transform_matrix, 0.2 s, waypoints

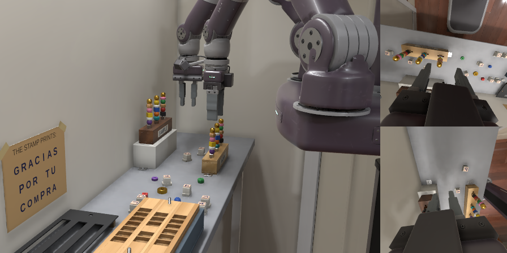R 433 -443 161, -1 0 -100, -100 -2 1, 26. L 315 -223 173, -1 0 -100, 10 99 0, 60. Base. Camera 171 989 424, 17 -96 -23, -98 -18 2
right matrix: 0.019 -1.000 -0.008 0.433 -1.000 -0.019 0.002 -0.443 -0.002 0.008 -1.000 0.161; gripper: 0.026
left matrix: -0.995 0.100 -0.009 0.315 0.100 0.995 -0.001 -0.223 0.009 -0.002 -1.000 0.173; gripper: 0.060
base: 0.000 0.000 0.000

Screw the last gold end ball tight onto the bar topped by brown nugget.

right matrix: 0.019 -1.000 -0.007 0.432 -1.000 -0.019 0.001 -0.443 -0.001 0.007 -1.000 0.162
left matrix: -0.995 0.100 -0.010 0.297 0.100 0.995 -0.001 -0.191 0.009 -0.001 -1.000 0.211
